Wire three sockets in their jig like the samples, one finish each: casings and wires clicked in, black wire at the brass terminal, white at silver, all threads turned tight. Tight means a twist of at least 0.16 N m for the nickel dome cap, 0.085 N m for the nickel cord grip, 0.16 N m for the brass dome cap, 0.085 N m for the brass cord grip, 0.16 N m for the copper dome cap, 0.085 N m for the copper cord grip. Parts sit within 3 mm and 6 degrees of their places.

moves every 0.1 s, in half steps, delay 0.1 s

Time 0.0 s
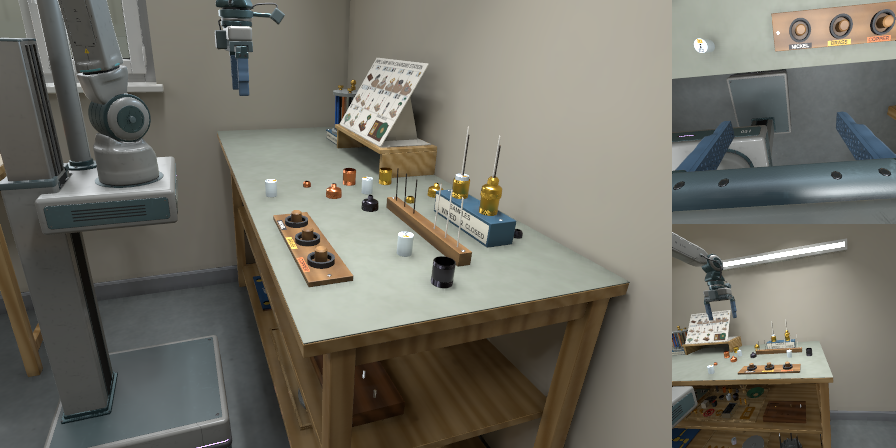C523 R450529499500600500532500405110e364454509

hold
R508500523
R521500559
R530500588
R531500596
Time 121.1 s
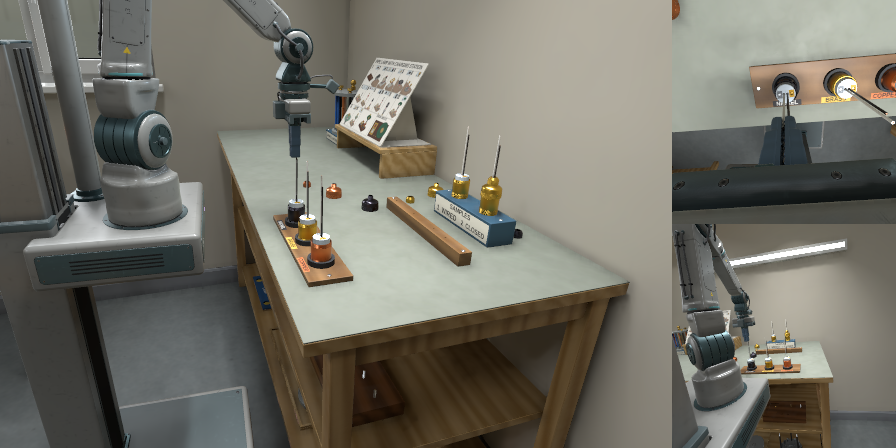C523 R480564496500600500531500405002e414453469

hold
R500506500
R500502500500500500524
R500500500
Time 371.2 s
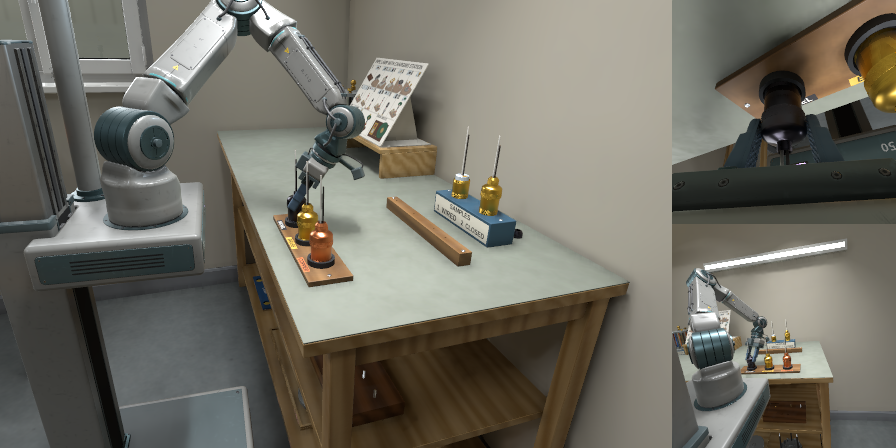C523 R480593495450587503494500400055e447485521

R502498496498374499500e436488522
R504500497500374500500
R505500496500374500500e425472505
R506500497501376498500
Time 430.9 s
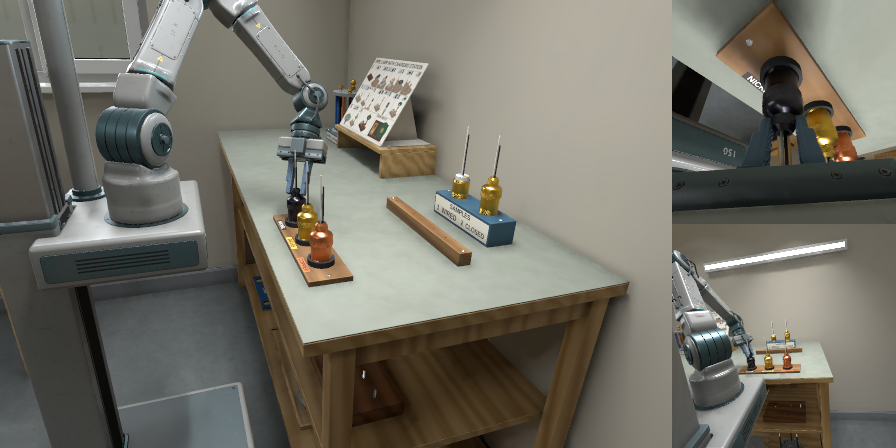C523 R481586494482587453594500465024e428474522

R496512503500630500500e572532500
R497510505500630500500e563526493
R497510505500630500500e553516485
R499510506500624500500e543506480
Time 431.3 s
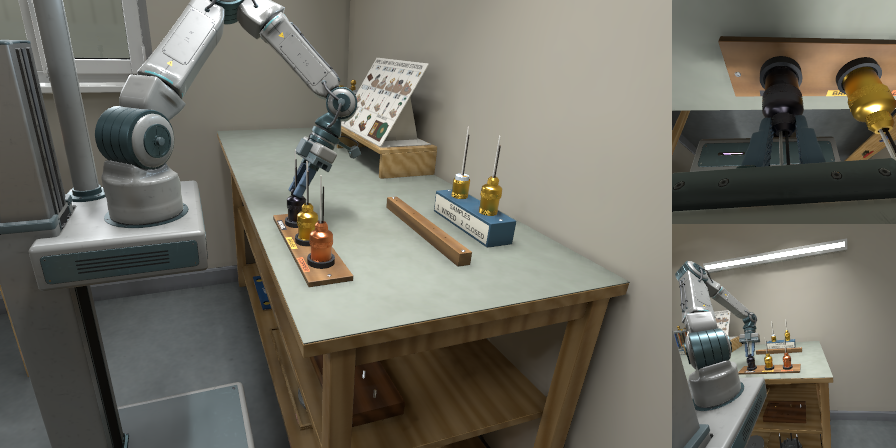C523 R480586495454586479542500409024e441479521

R500510504500604500500e528500481
R501506503500532500500e507502495
R500502500498454499510
R499500497498402499507
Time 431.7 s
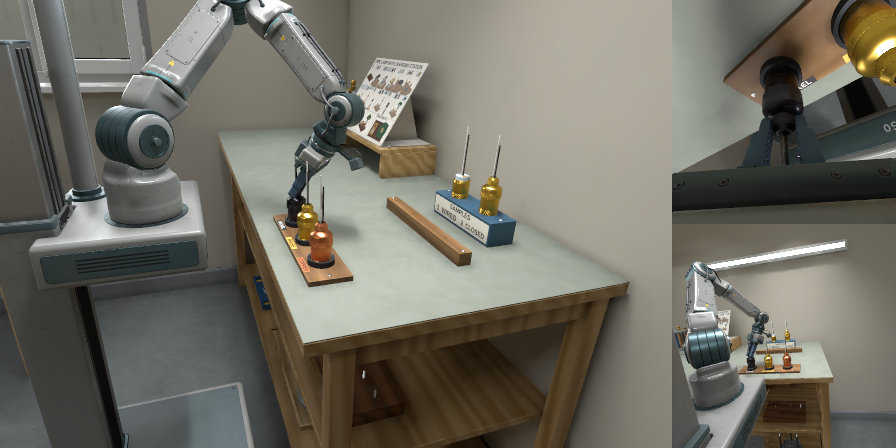C523 R480586496452587515471501404024e447479517

R501496498498382499500e457494525
R503496495501376498500
R505498496500374500500e437482516
R505500496500374500500
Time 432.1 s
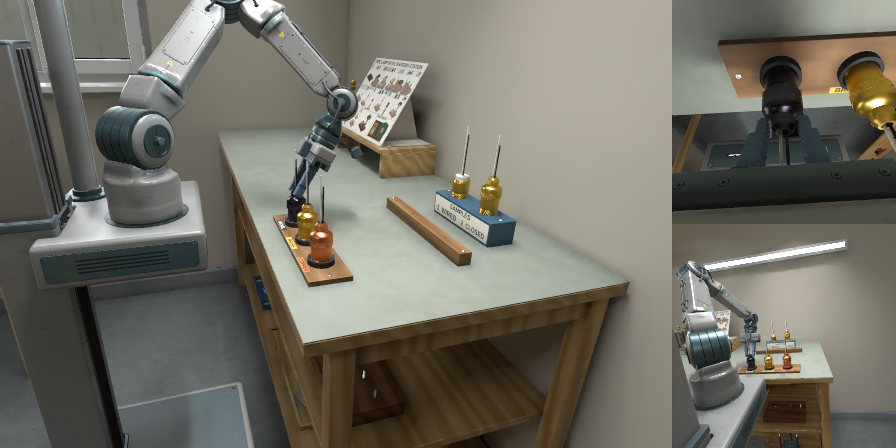C523 R480586495456587477546500411031e439478521

R505500496498374499500
R504500497499374497500e424460477
R505500498501376498500
R504500500500386500500
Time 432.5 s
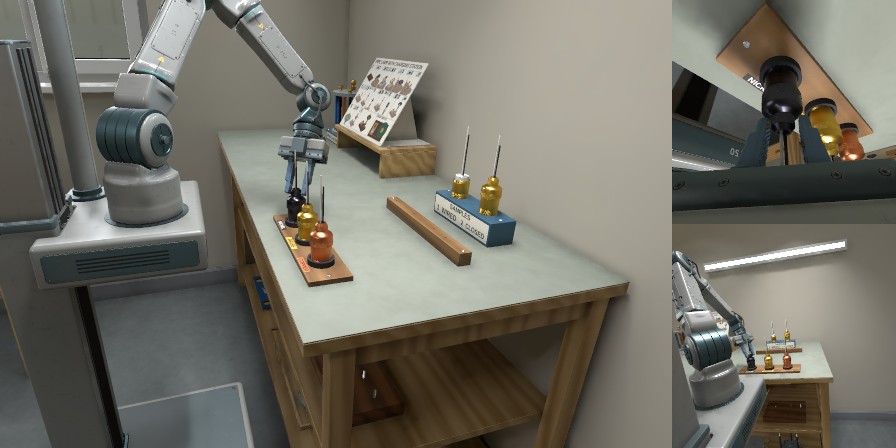C523 R481586494490587451598500479031e425472520

R504502500500408500483
R502506501498474499500e485498499
R498508499500546500500
R498510499500598500500
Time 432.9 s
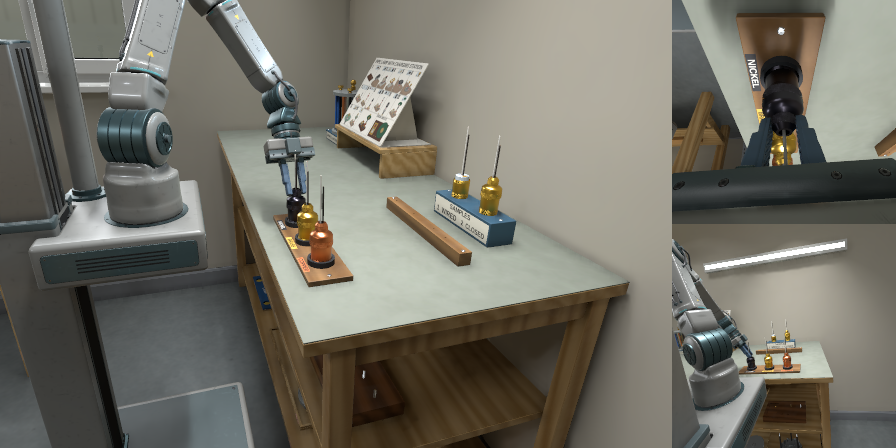C523 R481586494520587454592500539025e416466514

R496510500500620500500e567548549
R495510502500628500500e574552544
R496512503502630501500e578546528
R496512503502630501500e580538511
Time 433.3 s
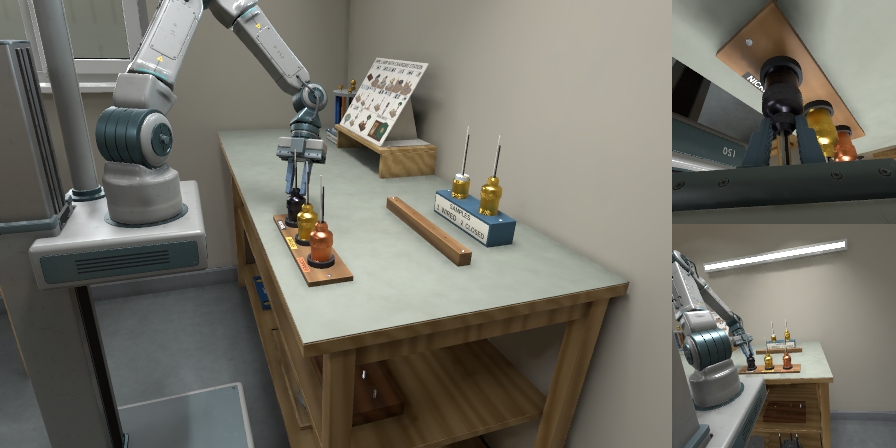C523 R480586494483586452594499465024e427474522

R498510504502632501500e576530498
R497510505500632500500e566522487
R499510506500630500500e555514482
R499510506500622500500e541506479
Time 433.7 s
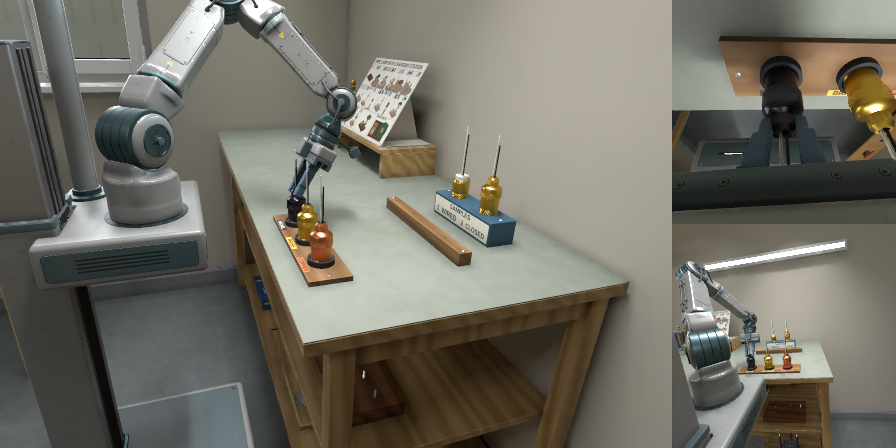C523 R480586495452586484532500405024e442479521

R502510505500602500500e528500481
R501506503500532500500e507500495
R500502500498456499510
R501500498498404499506e472502523
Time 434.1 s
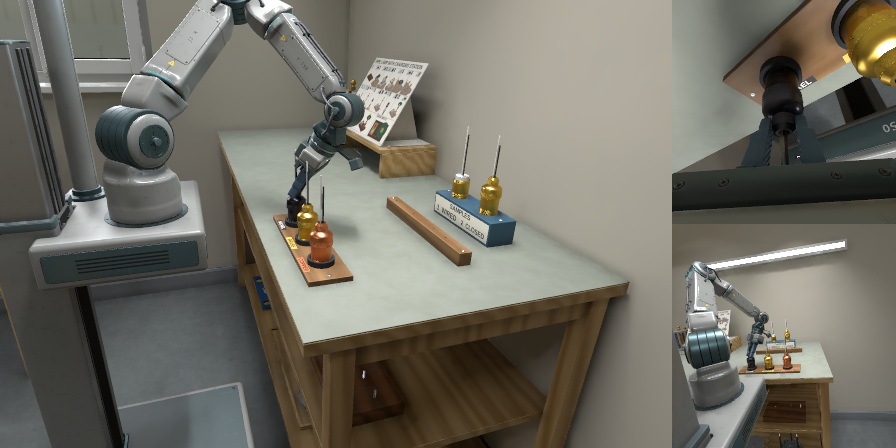C523 R480586496452587516469500405024e447479517

R502498496501382498500
R503496495500376500500e446488521
R505498496498374499500
R504500497498374499500
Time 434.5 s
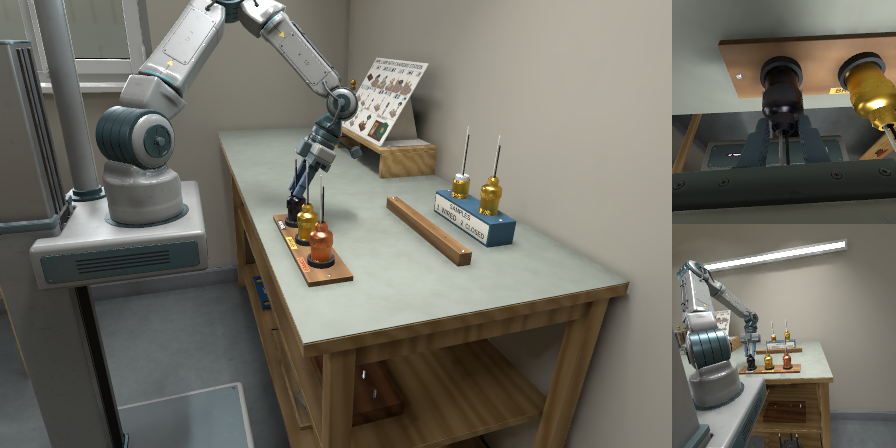C523 R480586495456587478546500411030e439478521

R505500498501374498500e426466490
R505500496500374500500
R505500498498376499500
R504500500500386500500
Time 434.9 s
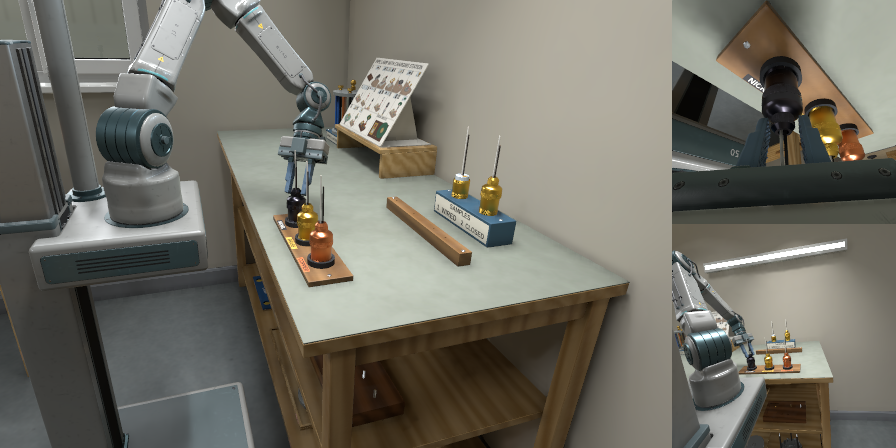C523 R481586494490587451598500479030e425472520

R504500500501402498500e449466459
R502500501501440498500
hold
R502500501500498500500
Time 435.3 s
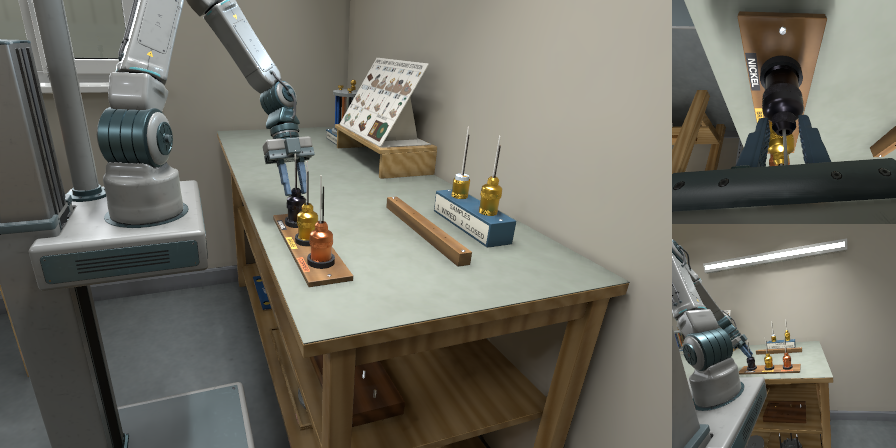C523 R481586494523587456589500545030e415465512

hold
hold
R499504497500536500483
R499508497499572502500
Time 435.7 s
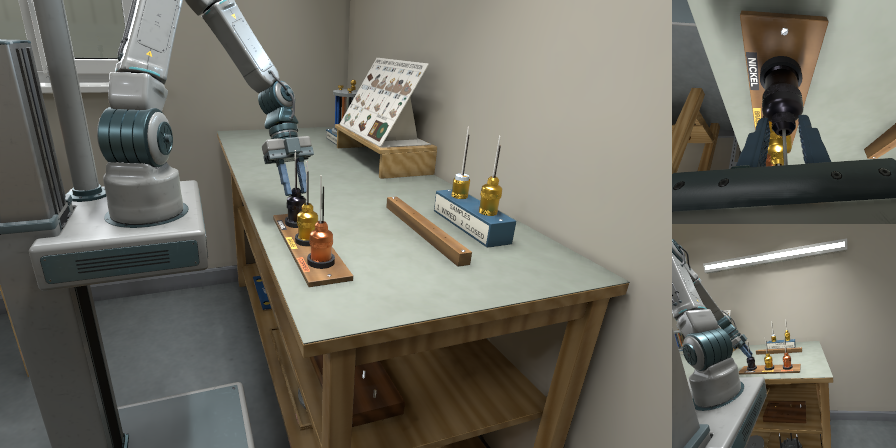C523 R481586494523587456589500546030e415465512

R498510499499602502500e554544552
R496510498500618500500e564550550
R494510499500626500500e574550540
R496512500500628500500e580544525
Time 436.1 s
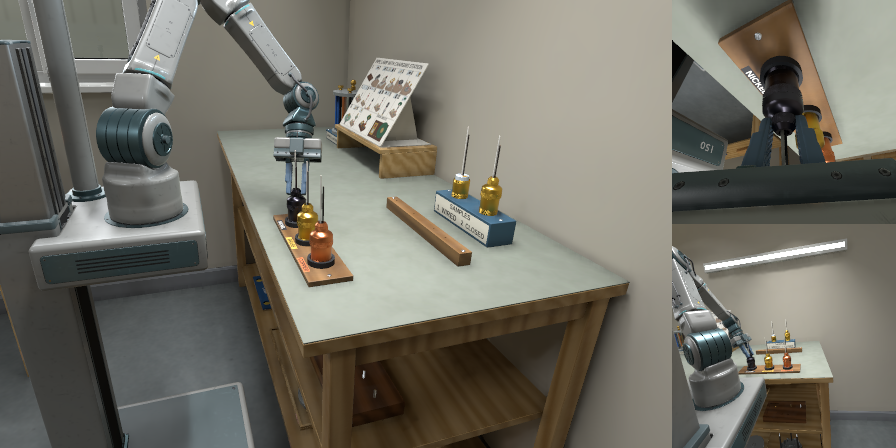C523 R481586494493586450599500485024e424472520

R496510503500628500500e578538510
R496510503501628498500e573530498
R498510504501630498500e565522489
R497510505501628498500e553514481
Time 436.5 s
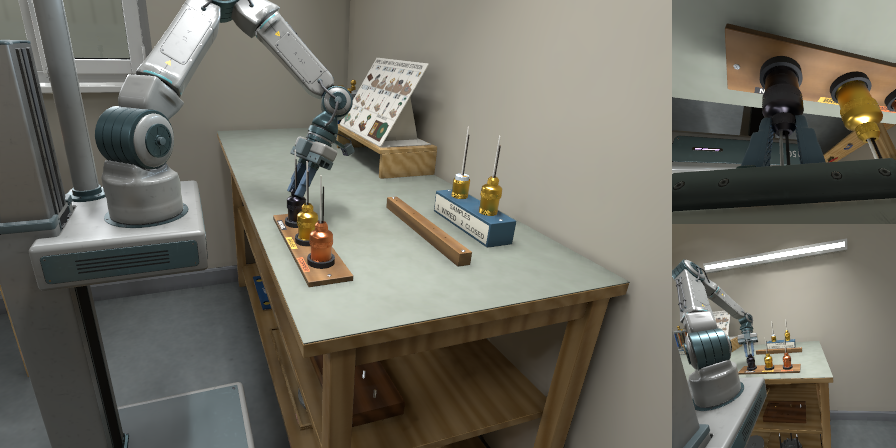C523 R480586495457586474552500414024e439479522

R500510504500622500500e542506477
R500510504500608500500e527500478
R501510503500568500500
R499508502498528499500
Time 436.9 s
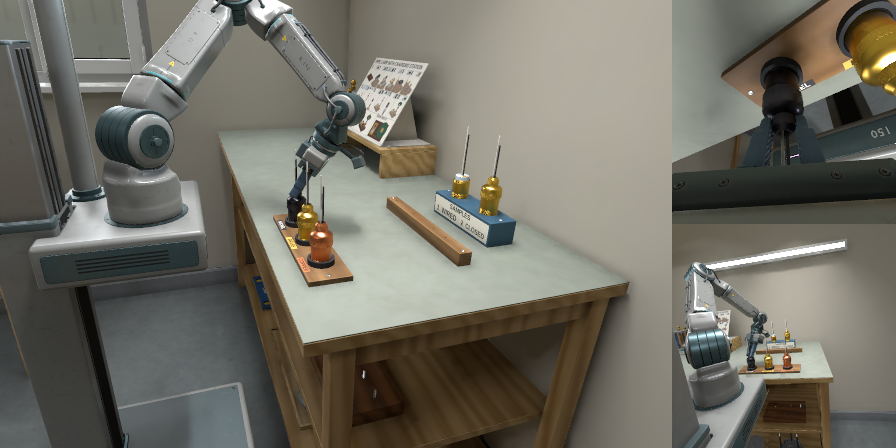C523 R480586496452587515472500404024e447480517

hold
hold
R501508498500502500500
hold
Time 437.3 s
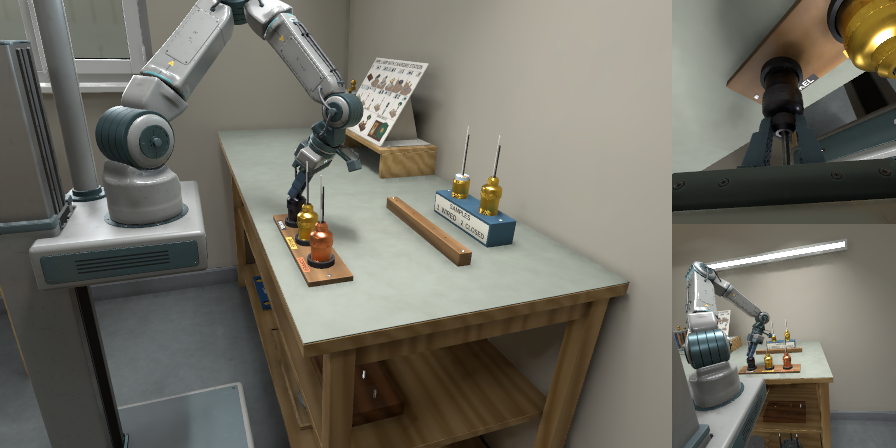C523 R480586496454587520460500408024e447479517

hold
hold
R498504499
R498500499498500499510
R500498500500500500507
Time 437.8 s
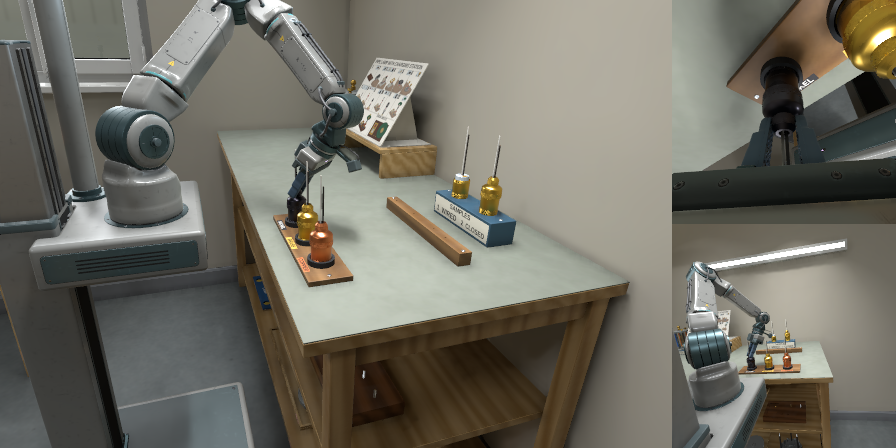C523 R480586496454587520459500409024e447479516

R500496500
hold
hold
hold
